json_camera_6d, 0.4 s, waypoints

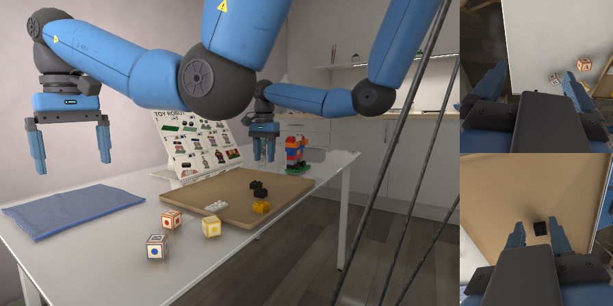R 118 16 858, 3 98 19, 80 9 -59, 41. L -287 16 464, 3 98 18, 71 -15 69, 94. Base. Camera 276, -3 -98 -19
{"right": {"position": [0.118, 0.016, 0.858], "rotation": [0.596, -0.169, 0.785, 0.802, 0.089, -0.590], "gripper": 0.041}, "left": {"position": [-0.287, 0.016, 0.464], "rotation": [-0.702, -0.113, 0.703, 0.712, -0.149, 0.687], "gripper": 0.094}, "base": [0.000, 0.000, 0.000]}

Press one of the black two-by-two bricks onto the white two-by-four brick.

{"right": {"position": [0.087, 0.067, 0.823], "rotation": [0.590, -0.162, 0.791, 0.807, 0.092, -0.584], "gripper": 0.041}, "left": {"position": [-0.287, 0.016, 0.464], "rotation": [-0.702, -0.113, 0.703, 0.712, -0.149, 0.686], "gripper": 0.094}, "base": [0.000, 0.000, 0.001]}
